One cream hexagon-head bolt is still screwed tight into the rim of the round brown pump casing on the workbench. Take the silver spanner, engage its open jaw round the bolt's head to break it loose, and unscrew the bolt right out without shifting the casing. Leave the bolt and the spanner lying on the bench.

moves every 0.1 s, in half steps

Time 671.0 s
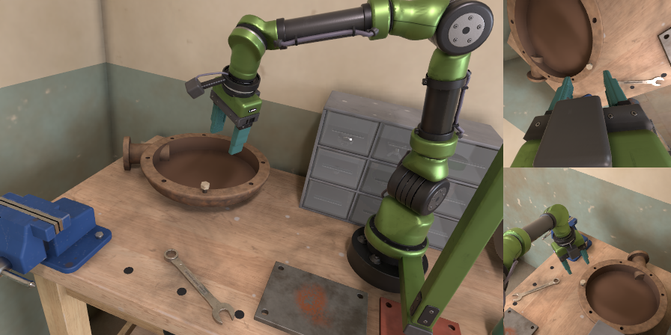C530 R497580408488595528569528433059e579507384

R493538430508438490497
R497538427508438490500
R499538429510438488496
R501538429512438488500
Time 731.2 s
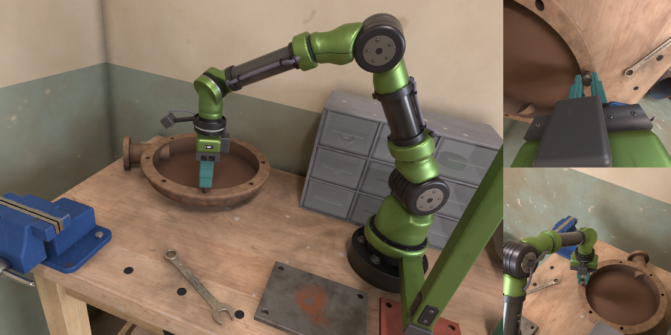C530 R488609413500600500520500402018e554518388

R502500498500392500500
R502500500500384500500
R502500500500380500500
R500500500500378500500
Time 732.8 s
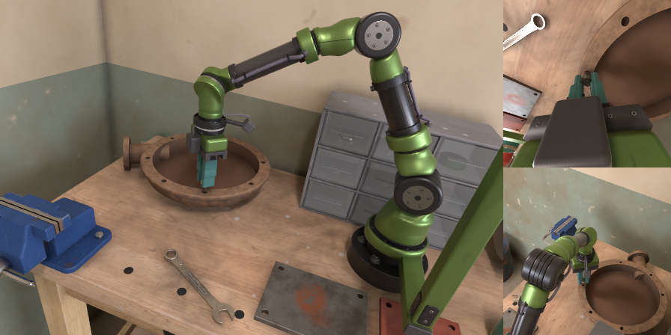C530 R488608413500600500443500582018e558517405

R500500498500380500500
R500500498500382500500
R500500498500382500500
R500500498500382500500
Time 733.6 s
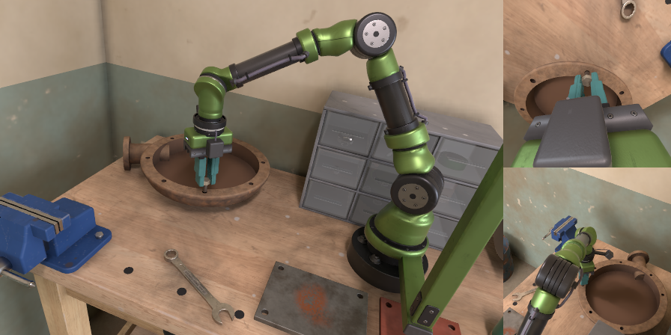C530 R488608413500600500413500451018e559519413

hold
hold
hold
R500500500500508500500
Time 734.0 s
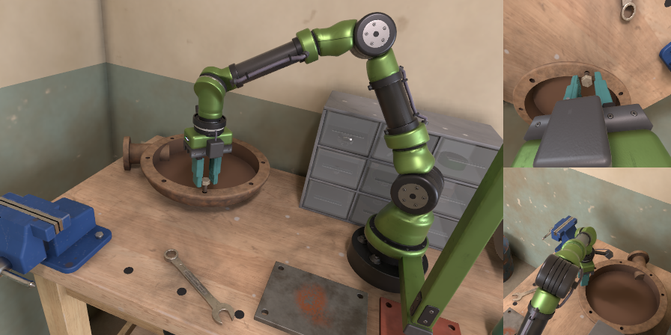C530 R488608413500600500413500451029e559519413

R500500500500542500500
R500500500500582500500
R500500502500606500500
R500500500500614500500
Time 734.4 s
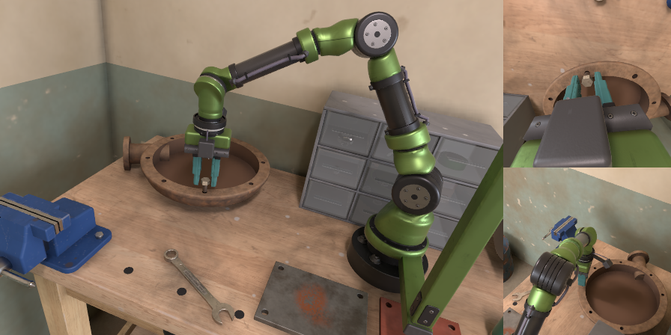C530 R488608413500600500401500512029e558518410

R500500500500618500500
R500500500500620500500
R502500500500620500500
R502500500500618500500
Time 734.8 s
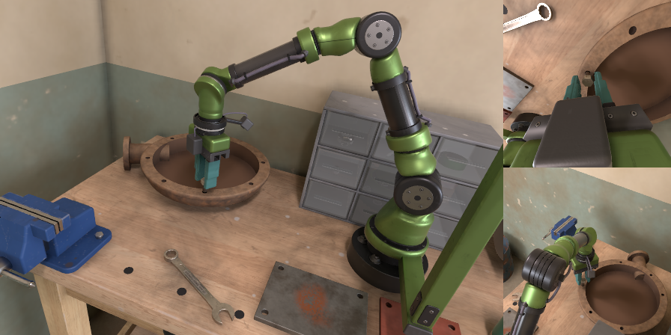C530 R488608413500600500447500585029e558517405

R500500500500618500500
R498500500500618500500
R498500500500618500500
R500500500500618500500
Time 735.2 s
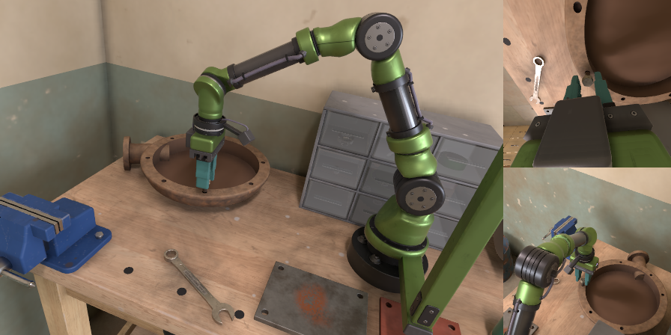C530 R488608413500600500532500595029e557517401

R500500500500620500500
R500500500500620500500
R500500500500618500500
R500500500500618500500e498500488
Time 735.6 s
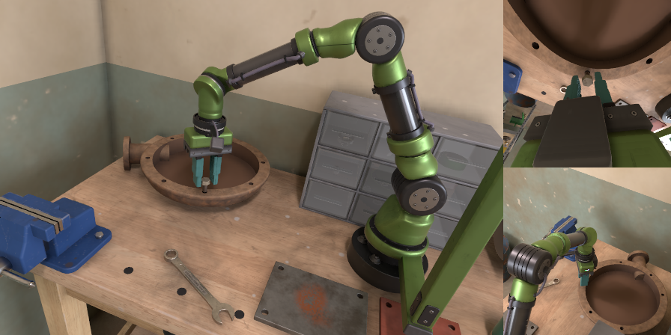C530 R488608413500600500594500534029e556517397

R500500500500618500500
R500500500500620500500
R500500500500620500500
R500500500500618500500
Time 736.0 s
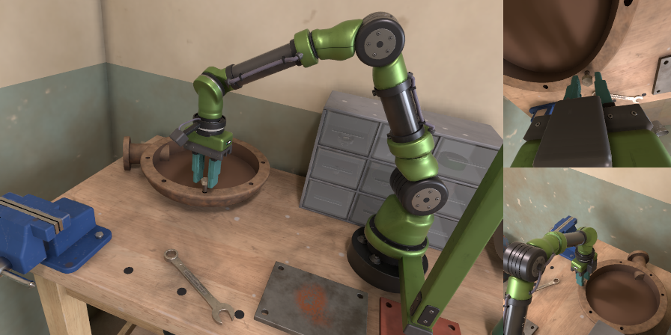C530 R488608413500600500585500448029e555517393

R500500500500618500500
R502500500500618500500
R502500500500612500500
R500500500500598500471
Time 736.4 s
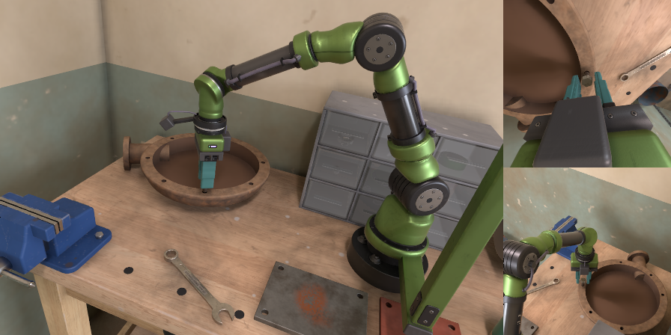C530 R488608413500600500517500401029e554517389

R500500500500560500500
hold
hold
R500500500500500500500
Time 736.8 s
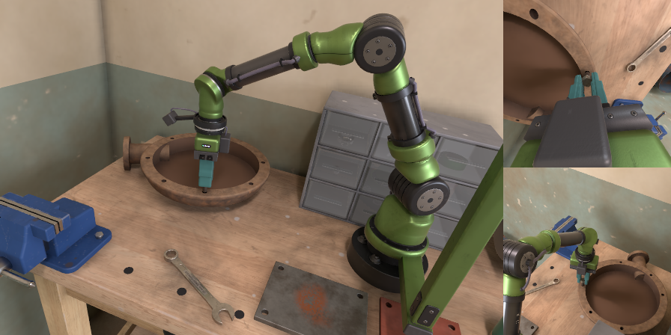C530 R488608413500600500499500400018e554518387

hold
hold
hold
R500500498500458500500
R500500498500414500500
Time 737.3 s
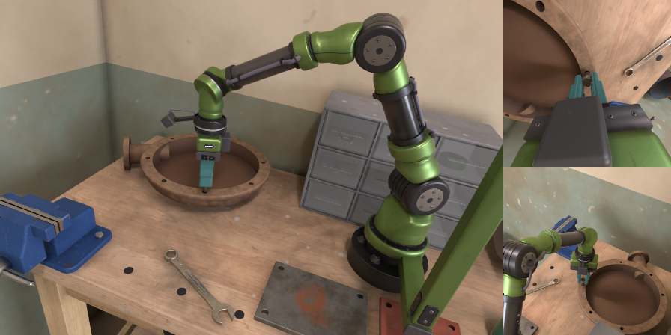C530 R488608413500600500511500401018e554518388

R500500498500390500500
R500500498500382500500
R500500498500380500500
R500498498500380500500
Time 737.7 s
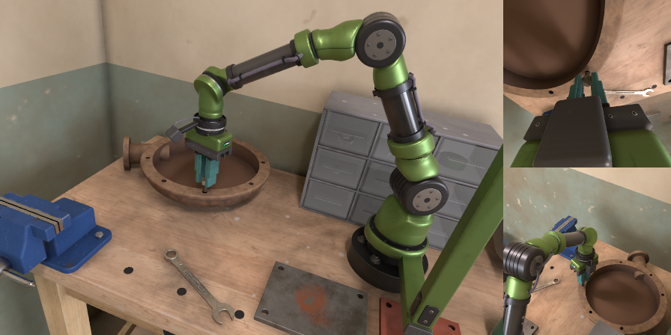C530 R488608413500600500588500452018e555517392

R500498498500380500500
R500498498500380500500
R500498498500380500500
R500498498500380500500
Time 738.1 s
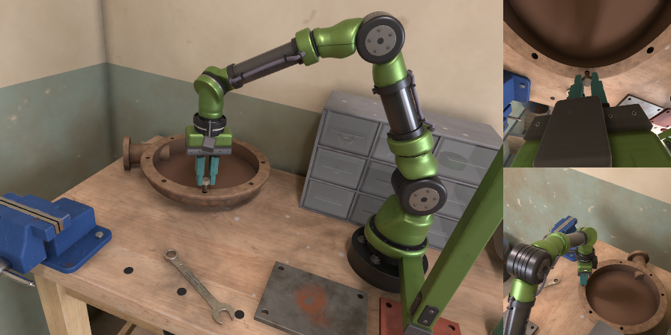C530 R488608413500600500593500538018e556517397

R502498498500380500500
R502498498500380500500
R502498498500380500500
R502498498500380498500
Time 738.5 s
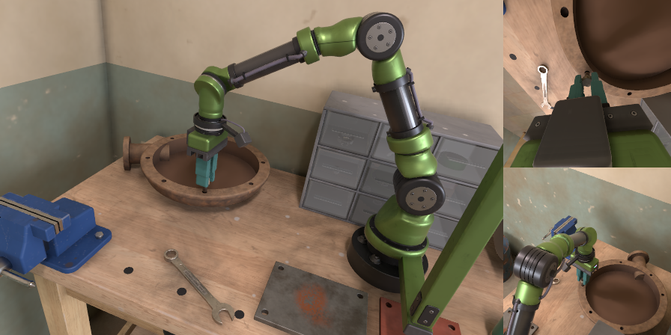C530 R488608413499600500529500596018e557516401

R502498498500380498500
R502496498500380500500
R502496498500378500500
R502496500500378498500
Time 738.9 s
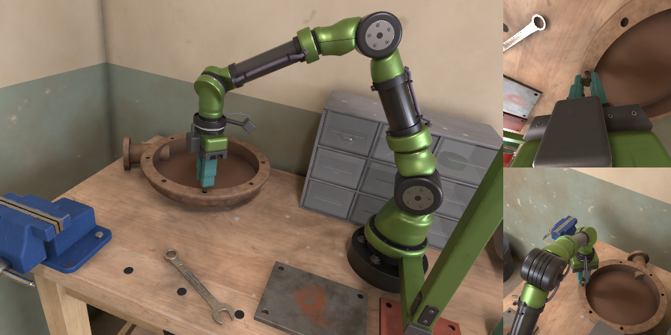C530 R488608413500600500443500582018e558517405

R502496500500380500500
R502496500500380500500
R502496500500380500500
R500496500500382500500
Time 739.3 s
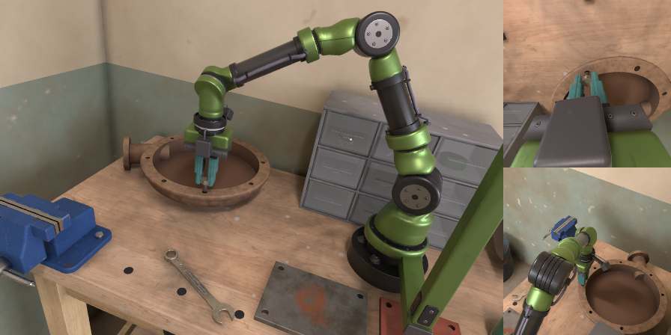C530 R488608413500600500400500506018e558517409

R500496500500388500500
R500496500500402500500
R500496500500440500500
R500496500500478500500
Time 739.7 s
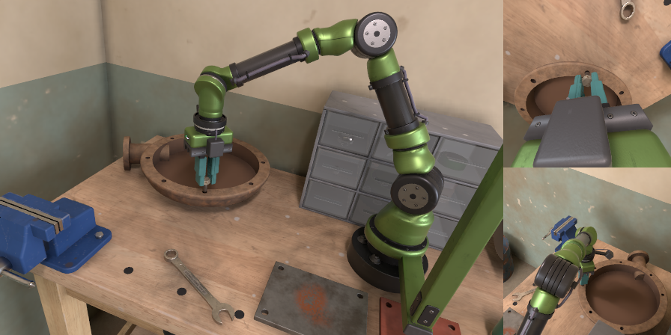C530 R488608413500600500413500451018e559518412

hold
hold
R500500500
hold
hold
hold
R500500500500500500511
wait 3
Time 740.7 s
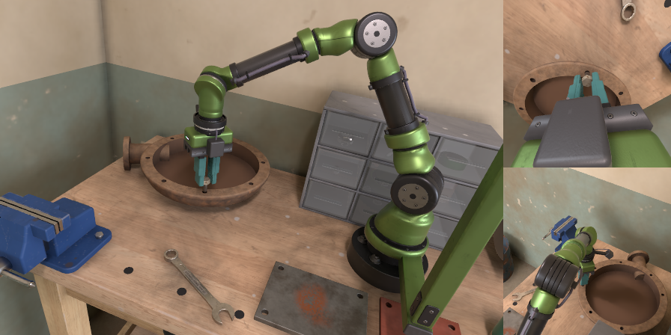C530 R488608413500600500413500450027e559518413

hold
hold
R500500500500502500500
R500498500500534500500
R500496500500576500500
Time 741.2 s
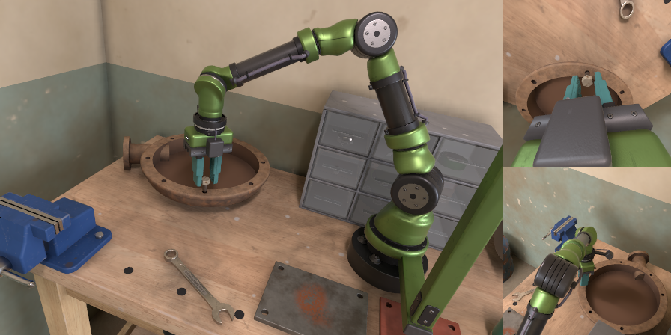C530 R488608413500600500409500459029e559518412

R500498500500604500500
R500500500500614500500
R500500500500618500500
R500500500500618500500
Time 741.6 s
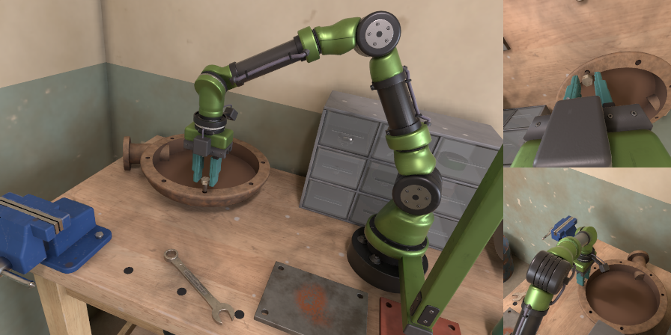C530 R488607413500600500408500540029e558517408

R500500500500618500500
R500500500500618500500
R500500500500620500500
R500500498500620500500
